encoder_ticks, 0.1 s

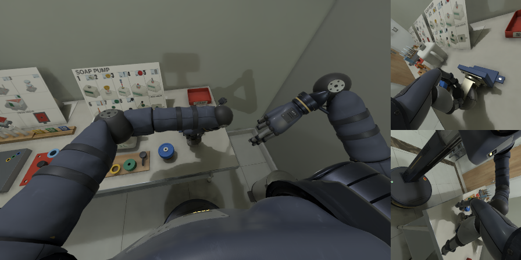R joints -17 58 35 125 111 -102 -91, 313 -340 1004, 31 14 -94, -41 91 0, 96, tips 15 -12 123, 24 105 124, 6 106 125, -10 40 66, -21 39 60. L joints 76 -13 -98 82 56 -115 145, 438 -104 901, 0 0 -100, -61 -79 0, 26, tips 14 -26 124, 24 -66 125, 6 -66 125, -10 -43 56, -22 -42 51. Torso joints 715. Base. Head -16 55. Camera 119 -20 1416, 55 -16 -82, -27 -96 0
1850,2702,2451,3468,3312,891,1008,96,15,-12,123,24,105,124,6,106,125,-10,40,66,-21,39,60,2910,1900,936,2977,2691,741,3698,26,14,-26,124,24,-66,125,6,-66,125,-10,-43,56,-22,-42,51,715,0,0,2048,1868,2674

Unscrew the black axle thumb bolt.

1850,2703,2450,3468,3312,892,1009,96,15,-12,123,23,106,124,6,106,125,-10,40,66,-21,39,60,2925,1921,918,3024,2668,779,3635,30,14,-23,124,24,-69,125,6,-69,125,-10,-42,56,-21,-42,51,715,0,0,2048,1868,2674
